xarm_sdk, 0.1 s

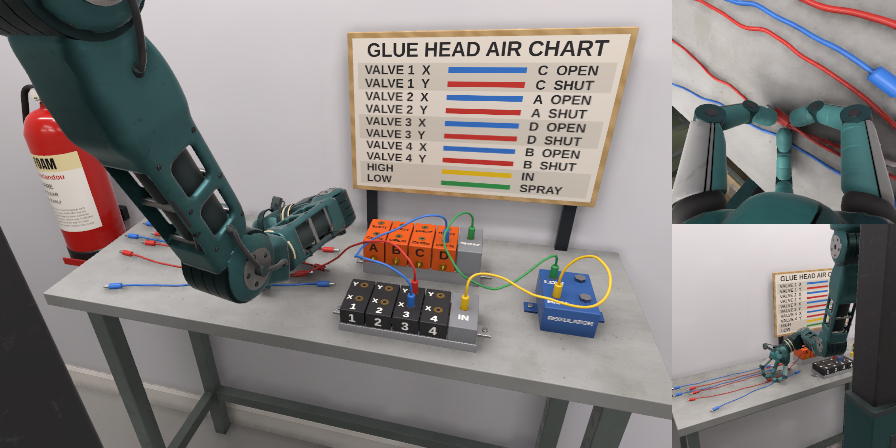R 448 125 4, -1 47 -88, 1 -88 -47, 17, tips 0 -18 135, 14 8 135, -14 8 134. Base. Camera -189 -326 534, 80 35 -48, 37 -93 -5
arm.set_servo_cartesian([448.4, 125.4, 4.2, -151.7, 0.1, 1.0])
arm.set_gripper_position(98)
arm.move_thumb(0.0, -17.6, 135.4)
arm.move_index(14.0, 8.1, 134.9)
arm.move_middle(-14.4, 8.3, 134.4)
base.move(0.0, 0.0, 0.0)

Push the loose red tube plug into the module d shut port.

arm.set_servo_cartesian([448.4, 125.3, -0.9, -151.8, 0.0, 0.9])
arm.set_gripper_position(72)
arm.move_thumb(0.0, -14.6, 136.4)
arm.move_index(11.0, 6.1, 136.9)
arm.move_middle(-12.4, 7.3, 136.4)
base.move(0.1, 0.0, 0.0)
